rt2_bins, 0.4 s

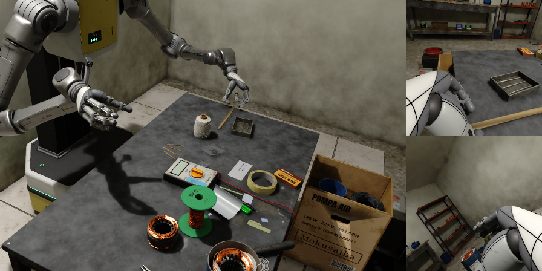R 501 -406 255, 96 19 -19, 24 -94 24, 104, tips 9 -10 133, 25 112 135, 7 113 135, -11 113 131. L 620 243 19, 3 -62 -79, -100 -5 0, 18, tips 16 -27 122, 17 -74 124, 7 -47 80, -11 -44 72. Camera 1001 -1098 752, -29 78 -55, 90 41 11

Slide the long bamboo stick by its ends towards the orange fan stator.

0 128 128 128 128 128 128 0 128 128 128 128 128 128 128 128 128 128 128 128 128 124 117 128 128 128 212 128 128 128 128 128 128 128 128 128 128 128 128
